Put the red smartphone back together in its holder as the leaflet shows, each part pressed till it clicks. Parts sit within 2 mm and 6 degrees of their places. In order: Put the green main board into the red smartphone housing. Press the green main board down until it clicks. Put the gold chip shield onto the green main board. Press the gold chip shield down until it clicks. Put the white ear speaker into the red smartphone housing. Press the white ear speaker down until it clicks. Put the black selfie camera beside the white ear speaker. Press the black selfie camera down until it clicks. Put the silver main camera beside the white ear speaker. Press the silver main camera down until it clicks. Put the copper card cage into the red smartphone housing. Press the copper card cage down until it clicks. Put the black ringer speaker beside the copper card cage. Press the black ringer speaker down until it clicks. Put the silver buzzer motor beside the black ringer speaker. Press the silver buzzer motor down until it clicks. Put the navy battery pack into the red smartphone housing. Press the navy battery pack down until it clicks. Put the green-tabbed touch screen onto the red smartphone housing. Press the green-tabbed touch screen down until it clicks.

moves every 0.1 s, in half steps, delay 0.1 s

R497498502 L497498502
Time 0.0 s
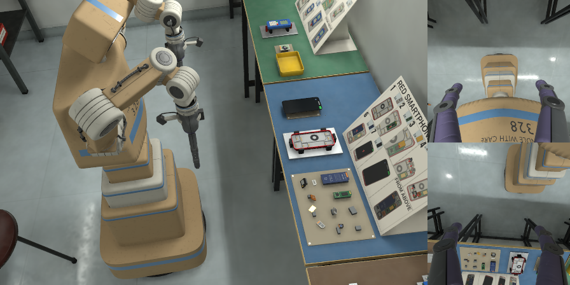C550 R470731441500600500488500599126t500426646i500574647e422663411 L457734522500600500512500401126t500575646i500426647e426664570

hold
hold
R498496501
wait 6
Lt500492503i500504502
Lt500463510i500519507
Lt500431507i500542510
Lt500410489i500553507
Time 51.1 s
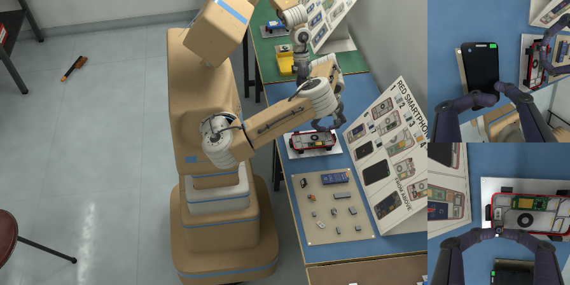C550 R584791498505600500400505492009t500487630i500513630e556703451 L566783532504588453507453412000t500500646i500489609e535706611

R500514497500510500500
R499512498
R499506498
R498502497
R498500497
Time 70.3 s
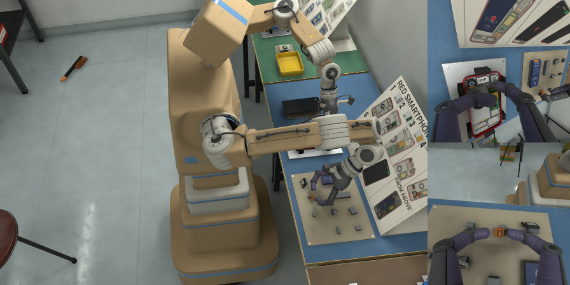C550 R561794431436576490487502599027t500478630i500521631e561708425 L583787487504588453507453412000t500500646i500489609e550710565

hold
R494498502
hold
Rt500503500i500497500
R496500501t500503499i500497499 L497506502
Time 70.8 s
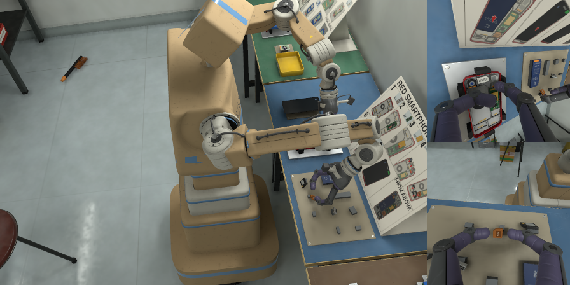C550 R560794431436576490487502599027t500478630i500521631e561708425 L583787487504588453507453412000t500500646i500489609e550710565

R496504501503502500500t500503500i500497500 L498514504
R496508501t500501500i500498499 L498518504
R496510501503502500500i500499501 L498516501
R496510501i500497499 L498514501
R496510501i500500501 L497518502t500500501
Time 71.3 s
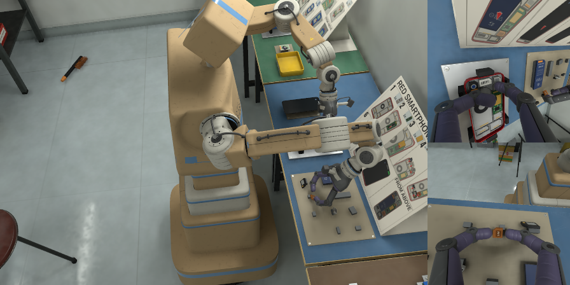C550 R560796431435576492488501599020t500481630i500518630e561710424 L583790487504588453507453412000t500500645i500489609e550712565

R497508500i500501500
R498508501
R498506501 L498506501
L497494502
R497500500 L498486501t500499502
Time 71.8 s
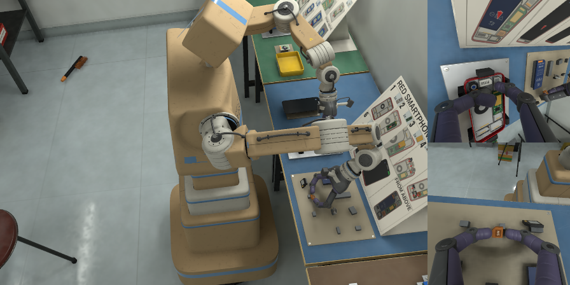C550 R560798432435576492488500599020t500481630i500518630e562712424 L583791487504588452507452412000t500500645i500489609e550712565

L498480501
hold
Lt500500499
L497496502
hold
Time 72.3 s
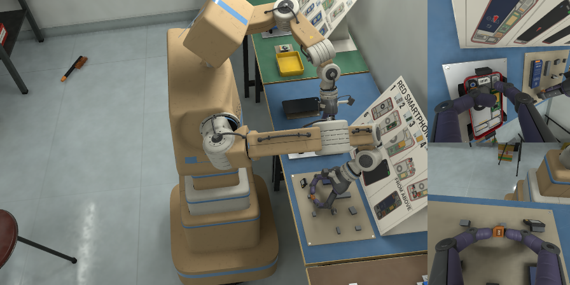C550 R560799431435576492488500599020t500481630i500518630e562712424 L583788487504588453507453412000t500499646i500489609e550711565

Rt500505500i500495500
hold
Ri500495500
Rt500498500i500499500
Rt500500499i500497498
Rt500502498i500495497
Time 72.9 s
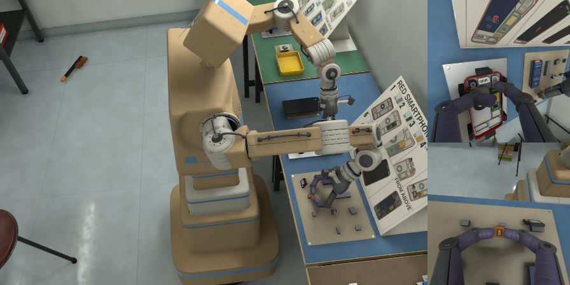C550 R560799431435576492488500599014t500485630i500515631e561712424 L583788487504588453507453412000t500500646i500489609e550711565

Rt500503499i500495498 L497496502
R496494501 L497484502
R496488501t500504499i500495498 L495472506
R496474501t500505498i500494497 L486470531
R495462504i500493496e494468512 L474480559
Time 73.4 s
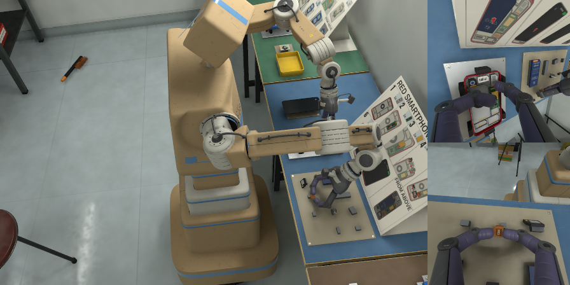C550 R560798431435576492488500599012t500484630i500513630e561712424 L583786488504588453507453412000t500500646i500489609e549709566

R497446512500494497500t500506497i500492496 L465488586
R495436524501482492500 L458494607
R494452555506458481500 L452496616
R492478583510434473500 L451498614
R494492605518416467500 L454500612
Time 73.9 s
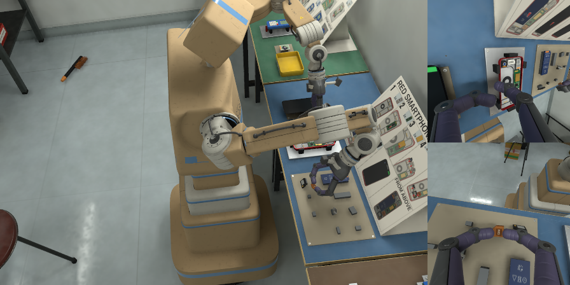C550 R560787436442580485474500597012t500485630i500513630e558699426 L575783509505588453507453412000t500500646i500489609e546706590

R494494615525406464500 L458500607
R494496615533404468500e476458545 L467500580
R496496615540402473500 L479498548
R498496611543404480500 L490498520
R500498603543410488500
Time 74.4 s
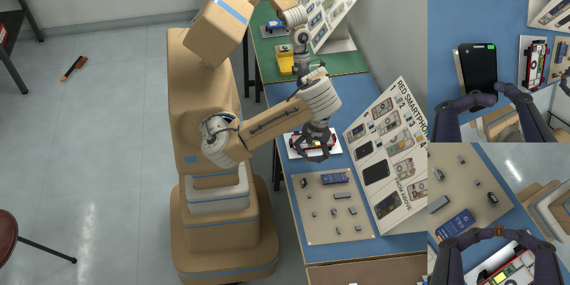C550 R561786465487596476412500547012t500485630i500513630e553689438 L566783532505588452507452412000t500500646i500489609e535707611

R500508583537426492500
R500518557528448497500
R500524530517472500500
R500526510
R499516498
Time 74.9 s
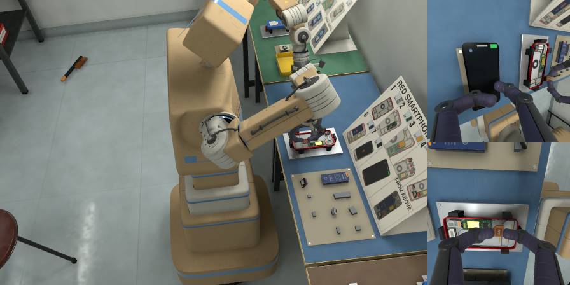C550 R561790484500600499400500492012t500485630i500513630e553690439 L566783533504588453507453412000t500500646i500489609e535707612

hold
hold
hold
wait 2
R501498494 L498498497
L496498495
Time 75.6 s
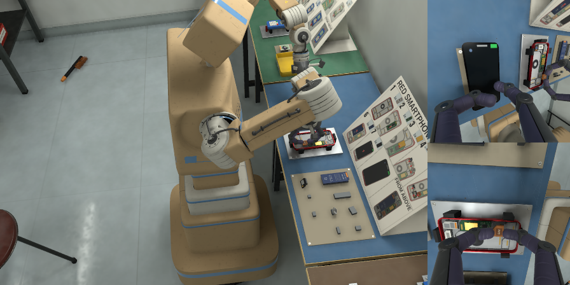C550 R561792484500600500400500492012t500485630i500513630e554691438 L566783533504588453507453412000t500500646i500489609e535707612

hold
R499498498
hold
R499498498
R499502498
R498508501500502500500
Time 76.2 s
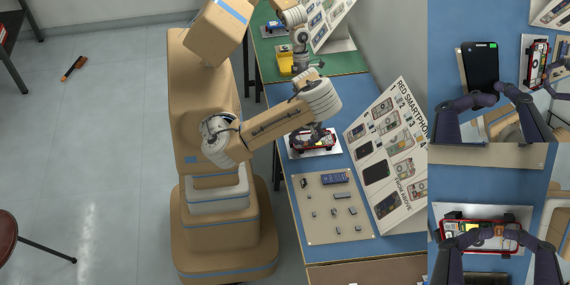C550 R562792484500600500400500492012t500485630i500513630e554691438 L566783532504588453507453412000t500500646i500489609e535707611

R500510503
R498510501500502500500
R499506498
R499504498
hold
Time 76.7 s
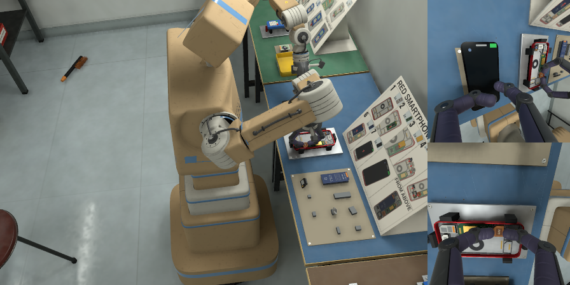C550 R562795484500600500400500493012t500485630i500514630e555693439 L566783532504588453507453412000t500500646i500489609e535707611

hold
hold
Rt500504498i500495498
Rt500501500i500499500
Rt500498500i500501500
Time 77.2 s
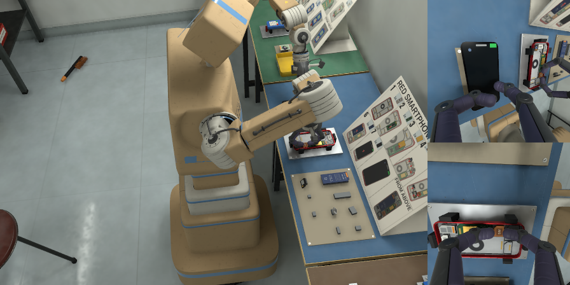C550 R562795484500600500400500493012t500485630i500514631e555694439 L566783532504588453507453412000t500500646i500489609e535707611

Rt500496500i500504500
Rt500493500i500507500
Rt500490501i500510500
hold
Rt500496500
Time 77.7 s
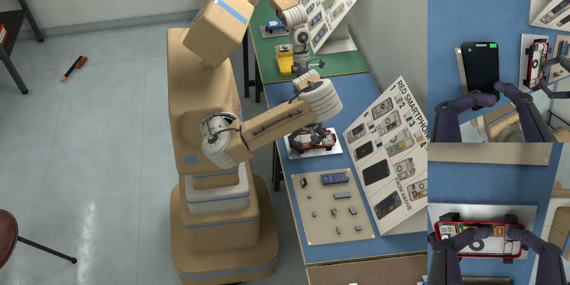C550 R562795484500600500400500493029t500476631i500522631e555694439 L566783532504588453507453412000t500500646i500489609e535707611

Rt500498500
Rt500500499
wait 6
R498492497
R498478497e492482499
R498462497500498500500
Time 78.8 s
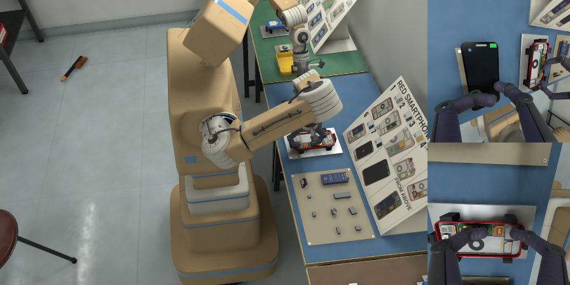C550 R562794484500600500400500493034t500474630i500525631e555693439 L566783532504588453507453412000t500500646i500489609e535707611

R497456492500490500500
R494460479500476500500
R491474454500450500500
R487490432500426500500 L498496491
R483498418500410500500 L498496474
